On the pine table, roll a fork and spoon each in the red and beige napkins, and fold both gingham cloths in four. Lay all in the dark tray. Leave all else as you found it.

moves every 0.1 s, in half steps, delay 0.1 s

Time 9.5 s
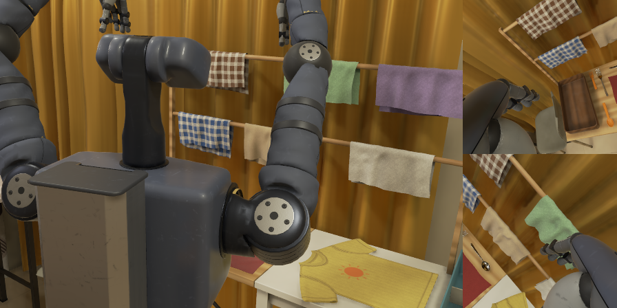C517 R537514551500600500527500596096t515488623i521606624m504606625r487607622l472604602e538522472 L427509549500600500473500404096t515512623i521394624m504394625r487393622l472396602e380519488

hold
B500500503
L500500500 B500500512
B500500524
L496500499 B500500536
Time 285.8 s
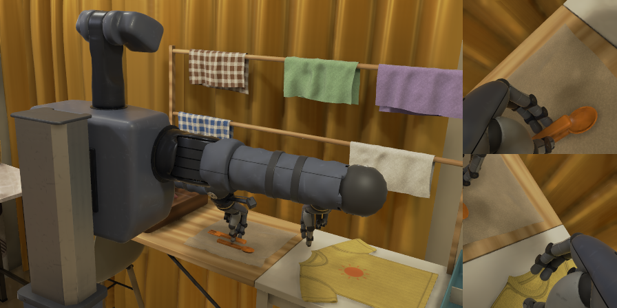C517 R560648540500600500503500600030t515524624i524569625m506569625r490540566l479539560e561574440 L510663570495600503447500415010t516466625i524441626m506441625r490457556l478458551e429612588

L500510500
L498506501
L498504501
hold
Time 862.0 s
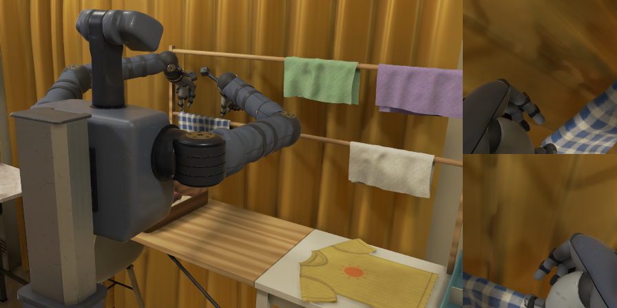C517 R500581652476584549553469579009t515530624i516565626m506543574r490540566l478539560e538570541 L460581677490596525445516418016t515475624i516432625m506456575r490460566l479461559e381551607

R507506510 L503508511
R507508508 L505508509
R504506505 L504508507
R502506501 L501506504
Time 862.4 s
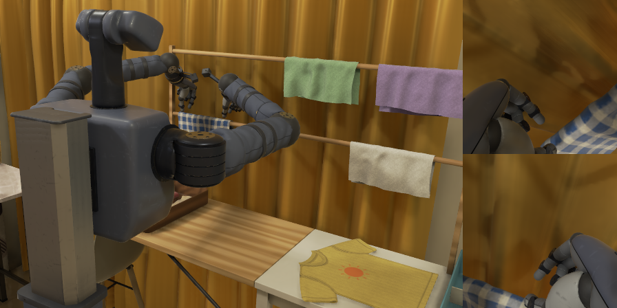C517 R501582654476584549553469579009t515530624i516565626m506543574r490540566l478539560e537571542 L461583679490596525445516418016t515475624i516432625m506456575r490460566l479461559e383552608

R500508500 L501506502
R500508500 L500506500
R500506500 L500506500
R500506500 L500506500
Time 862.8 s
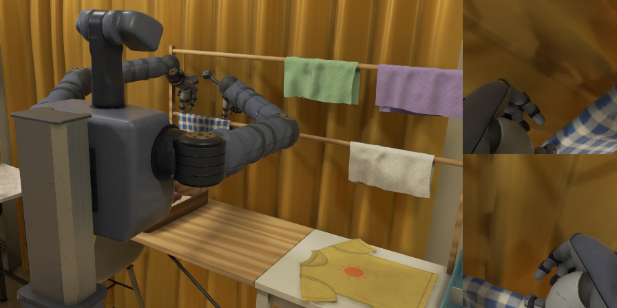C517 R501584654476584549553469579009t515530624i516565626m506543574r490540566l478539560e537572542 L461584680490596525445516418016t515475624i516432625m506456575r490460566l479461559e383553608

R500506500t500498500i500501500 L500506500
R500508500498500501500i499501500 L500506500
R500508500496500501500t499496501 L500506500
R500508500493500504500 L501506502
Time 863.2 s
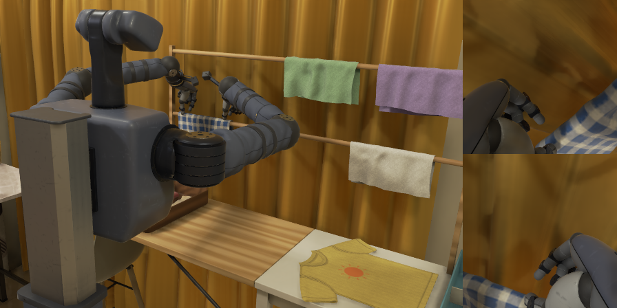C517 R501584654476584549553469579009t516531624i516565626m506543574r490540566l478539560e537572542 L461586679490596526445516418016t515475624i516432625m506456575r490460566l479461559e383553608

R499508498493500504500t498492501i500502500 L501506502
R499510498493500504500 L500506500
R500508500493500504500t498495500i500502500 L500506500
R498506501495500504500 L500506500t500499500
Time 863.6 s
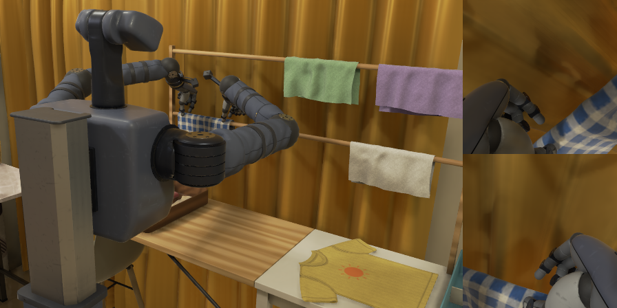C517 R501586653473586544554475580015t515524625i515567626m506543574r490540566l478539560e537572542 L461587679490596526445516418016t515475624i516432625m506456575r490460566l479461559e383554608

R498504501495500504500 L500506500
R500506500t500502500
R500506500498500501500t501503500 L500504500
R499506498498500501500 L500506500
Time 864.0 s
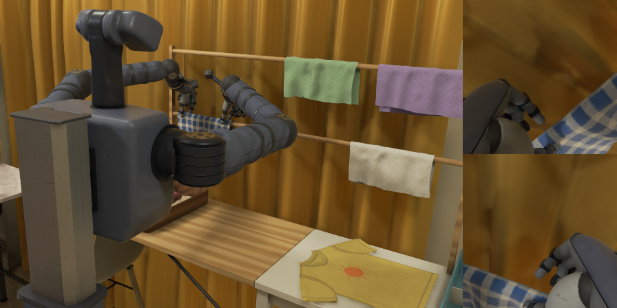C517 R500587653471586541555480581018t514523625i515567626m506543574r490540566l478539560e536572543 L461588679490596525445516418017t515476625i516432625m506456575r490460566l479461559e382554608

R499506498t501503500 Lt500497499
L500504500
R501502502
R501502502 Lt501497500
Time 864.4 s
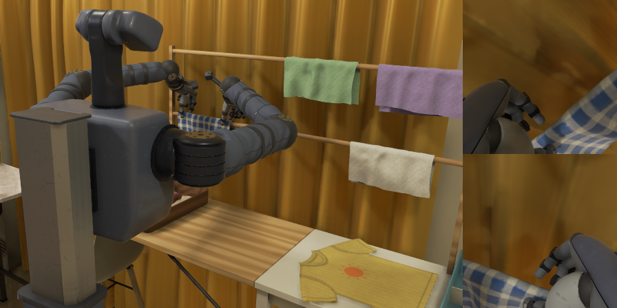C517 R500589653471587540555480582015t515525625i515567626m506543574r490540566l478539560e536573543 L461589679490596525445516418016t515475624i516432625m506456575r490460566l479461559e382555608

Rt500502499
hold
Rt500503499
hold
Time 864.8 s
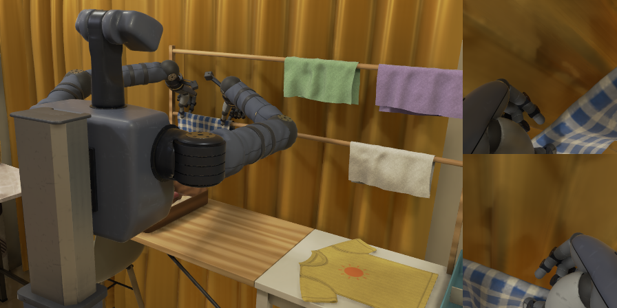C517 R500589653471587540555480582015t515525624i515567626m506543574r490540566l478539560e536573543 L461589679490596525445516418016t515475624i516432625m506456575r490460566l479461559e382555608

hold
hold
hold
hold
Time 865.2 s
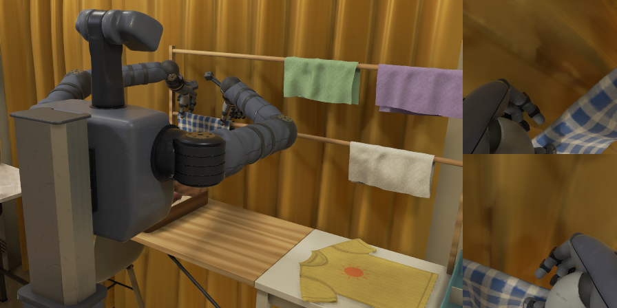C517 R500589653471587540555480582015t515525624i515567626m506543574r490540566l478539560e536573543 L461589679490596525445516418016t515475624i516432625m506456575r490460566l479461559e382555608

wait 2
R502500499499500502500i500498500
R500502500495500504500t500502500 L500500500498500501500
R499504498491500505500t500506499i501493498m500500499r500500499l500500499 L499500498496500501500
R498502499490500507500t499500500i500498499m500501500r499500500l501500500 L499500496497500503500
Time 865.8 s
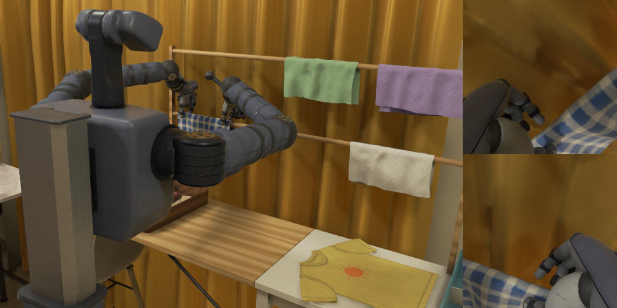C517 R500589653470587539555483582014t515526624i515566626m506543574r490540566l478539560e536573543 L461589679490596525445515418015t515475624i516432625m506456575r490460566l479461559e382555608

R499502498488500508500t500504499i500495499m500500499r500500499l500500499 L498496494495500504500
R499502498492500507500t500501500i499500501m500500501r500500501l500500501 L499492496493500504500t500499500
R497500497495500504500t500503501i500498501 L499490498493500506500t500501500
R499500498495500504500i500498501 L499490498493500506500t500502500
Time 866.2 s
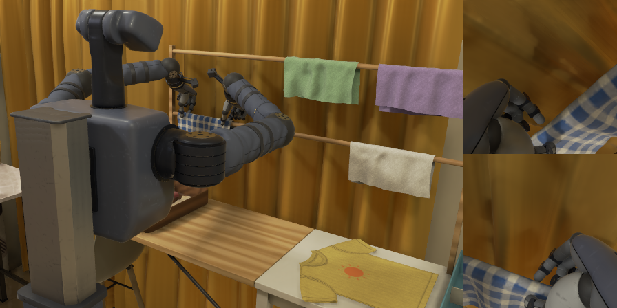C517 R500589652465588532556492583009t515529624i515562625m506544574r490540566l478539559e534572544 L460588678487597521445511417014t515473624i516432625m506456575r490460566l479461559e384554608

Rt500504500i501495500 L499490498493500504500
Rt500506500i501494500 L496494495e503488497
Rt500506500i501493500r500500499 L496498493
Rt500507499i501492499 L493502492
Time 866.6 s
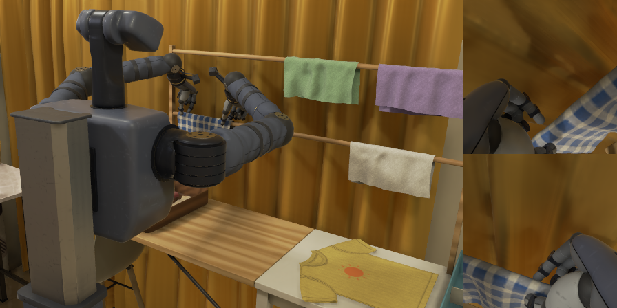C517 R500589652463588530556495583007t515530625i516561626m506543575r490540567l478539560e533572545 L460586677484597517444505417015t515475624i516432625m506456575r490460566l479461559e386552608

Rl501500499 L494504493
Rt501512497i502486496m500500498r500500498l501500498 L497506497
Rt501517495i502482494m500500497r500500497l501500497 L500508500
Ri503482494r500500497 L501510502
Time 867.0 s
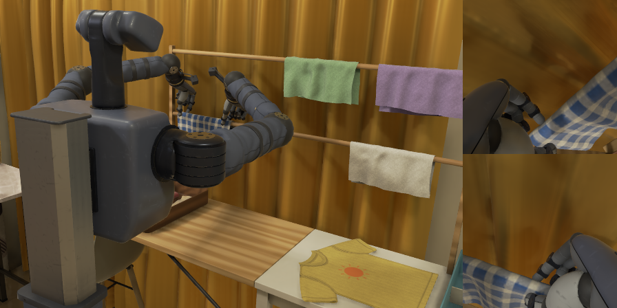C517 R500589652464588530556494583006t515531625i516560627m506543574r490540566l479539559e533572545 L459587676484597517444505417016t515475624i516432625m506456575r490460566l479461559e384552608

Ri503482494m500500497r500500497l501500497 L501510502
Rm500500497r500500497 L501508502i499500500
Rm500500497r500500497l501500498 L501508502
Rm500500497r500500497l500500498
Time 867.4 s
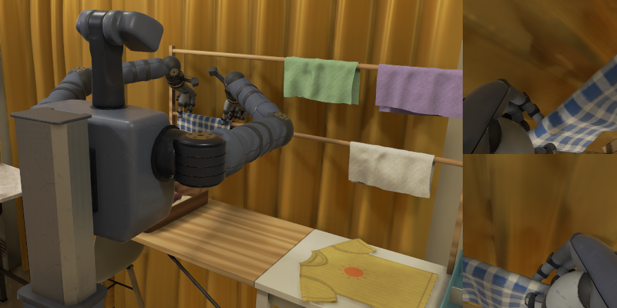C517 R500589652463588530556495583005t515532625i516560627m506544570r490540562l479539556e533572545 L460589676484597517444505417016t515475624i515431625m506456575r490460566l479461559e384553608

Rm500500497l500500498 L500504500i500501500
Rm500500497r500501497l500500498
Rm500500497l500501498 Li500502500
Rm500500497
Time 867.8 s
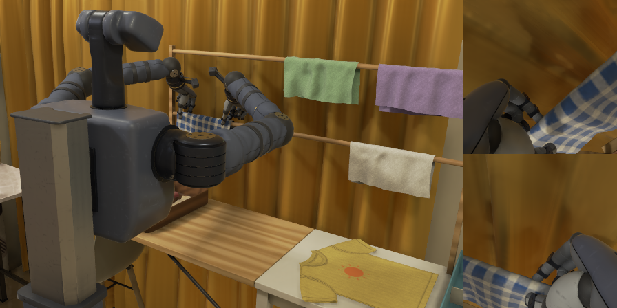C517 R500589652463588530556494583005t515532625i516560627m507544566r491540558l479539553e533572545 L460590677484597517445505417016t515475624i515431625m506456575r490460566l479461559e384553608

Rr499501499l500501499
Rm500501498l500501499
Rr499501499 L501500502i500502500
Rr500501499l500501499 Lt500495499i501506499m500500499r500500499
Rr500502499 L503500503t500498500i500503500
L504498505i500503499
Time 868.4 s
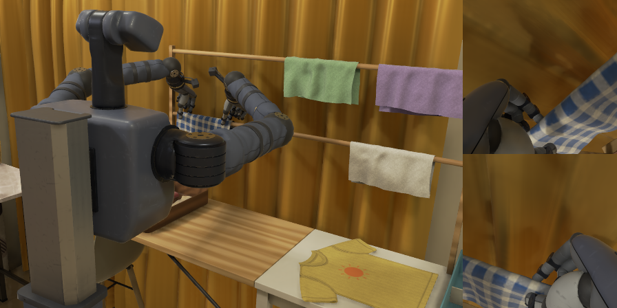C517 R500589652463588530556494583006t515532625i516560627m507545563r490542556l478541551e533572545 L460590677484597517445505417015t515474624i515433626m506456574r490460566l479461559e385553608

Lt500496499i501507498m500500499r500500499l500500499
Lt500501500i500501500m500500501r500500501l500500501
L500500500t500497499i500504499m500500499r500499500l500500499
L500500500t500501501i500500501m500500501r500500501l500500501
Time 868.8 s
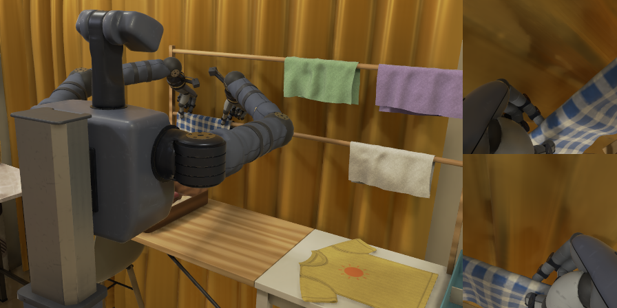C517 R500589652463588530556495583006t515532625i516560627m507545563r490543556l478542551e533572545 L460590678484597517445505417010t515471624i515436625m506457574r490460566l479461559e386554608

L501500502t500498501i500503501
Lt500498501
Lt500496500i501506500
Lt500495500i501508500
Lt500494500i501508499
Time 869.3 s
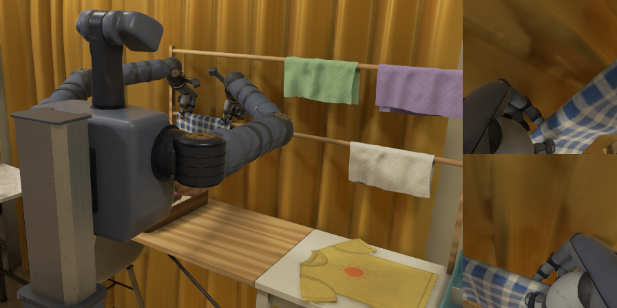C517 R500589652463588530556494583006t515532625i516560627m507545563r490543556l478542551e533572545 L460590678484597517445505417008t515470625i515438626m506456574r490460566l478461560e386554608

Li500504499
Lt500494498i501510497
Lt501490497i502515496m500500498r500499498l500500498
Lt501486496i503519495m500500497r500500497l501500497
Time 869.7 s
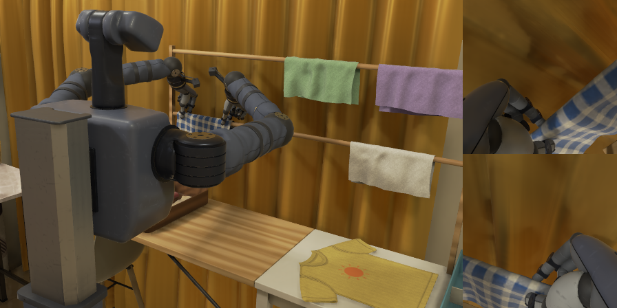C517 R500589652463588530556494583006t515532625i516560627m507545563r490543556l478542551e533572545 L461590678484597517444505417007t515469625i515438627m506456574r490460566l478461560e386554608

Lt501485496i503519494m500500497
Lm500500497r500500497l501499497
Li503519494m500500497r500500497
Lm500500497r500500497l501499498
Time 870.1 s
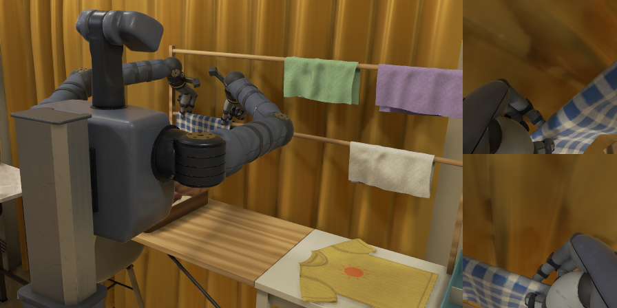C517 R500589652463588530556494583006t515532625i516560627m507545563r490543556l478542551e533572545 L461590678484597517444506417006t515468625i515439627m506456571r490460563l479461557e386554608

Lm500500497r500500497l500500498
Lm500500497l500500498
Lm500500497r500499497l500500498
Lm500500497l500499498
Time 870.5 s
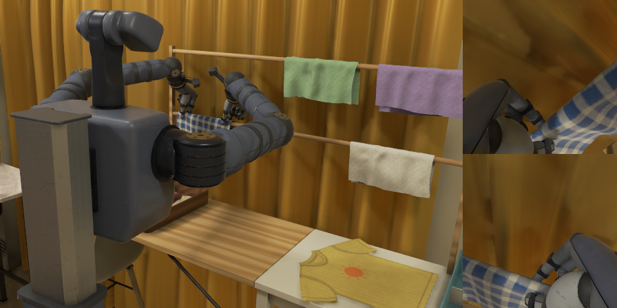C517 R500589652463588530556494583006t515532625i516560627m507545563r490543556l478542551e533572545 L461590678484597517444506417006t515468625i515439627m506456567r490460559l479460554e386554608

Lm500500497r500499498
Lr499499498
Lm500499498l500499499
Lr499499499
Lr500498499
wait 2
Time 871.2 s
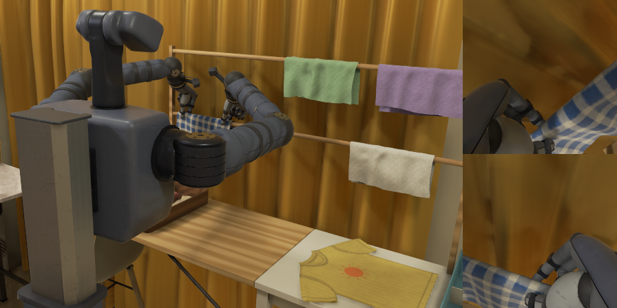C517 R500589652463588530556494583006t515532625i516560627m507545563r490543556l478542551e533572545 L461590678484597517445505417006t515468625i515439627m507455563r490457556l478458551e386554608

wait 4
L500500500
R498500499 L500498500
R498498499 L500496500
R498496499 L498494501
R498494499 L498492499
R498492499 L499490498i503519494
R499492498 L499488498
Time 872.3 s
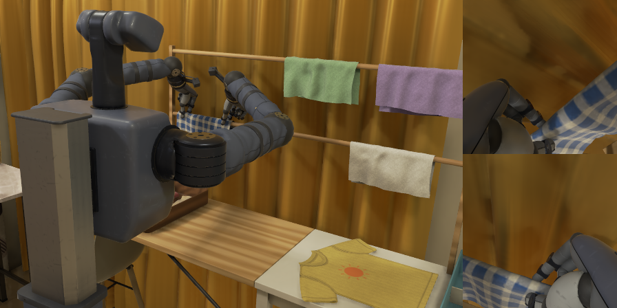C517 R500589652463588530556495583006t514532625i516560627m507545563r490543556l478542551e533571545 L461589678484597516444505417006t515469625i515440627m507455563r490457556l478458551e386553608

R499492498 L499488498t501484495
Rt502515496i502485495 L499488498
R499498498t501510498i501489497e500492500 Li503518494
Rt501509498i502490497m500500501r500500501l500500501 L499502498t501489497i502514495
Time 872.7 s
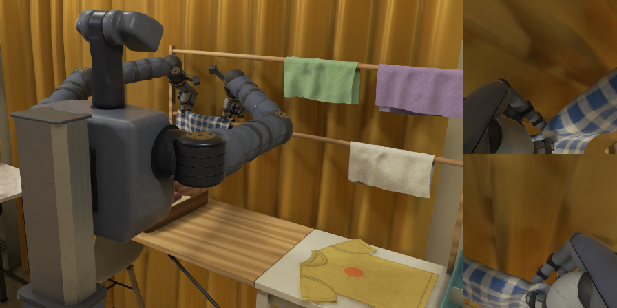C517 R499587652463588531556494583001t515535625i516557626m507545563r490543556l478542551e533571545 L461587678484597517445506417002t515466624i516443627m507455563r490457556l478458551e386553608

R502504499t500507498i502490497 Lt501496499i502510497m500500502r500501501l500500501
Rt500509497i502488496 L498506499m500501503r500501502l501501502
R500502500t500510497i502487496 Lt501495499m500501503r500501503
Rt500511496i502486495 L499504498l501501502
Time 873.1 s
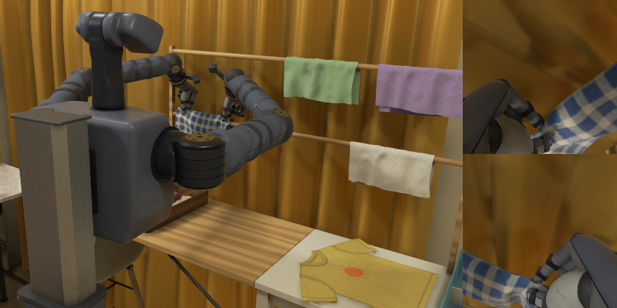C517 R500587652463588531556494583000t516538624i517555626m507545564r490543557l478542552e533570545 L461586678485597517445506417000t515462624i516445626m507455564r490458557l478458552e387553608

R500502500m500500499r500500499l501500499 Lm500500501
Rt501512496 Lt501494498m500500501
R500502500 L498504499
R500500500 L498502499i501511496
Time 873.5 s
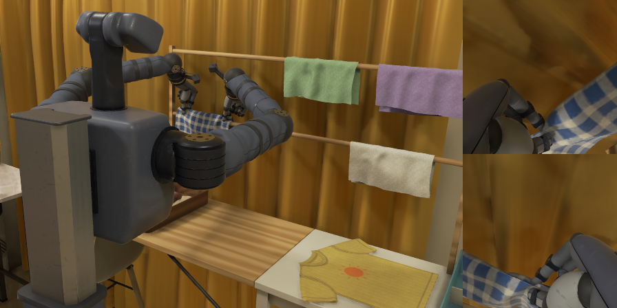C517 R500586652463588530556494583000t514538624i517553625m507545563r490543556l478542551e533569545 L461586678485597517445506417000t515462624i517445626m507456566r490458559l479459554e387553608

hold
R499498498 L500502500t501494498
L500502500t501492498i502512496m500500499r500500499l500500499
R500498500 L498500499t501491498i502512496
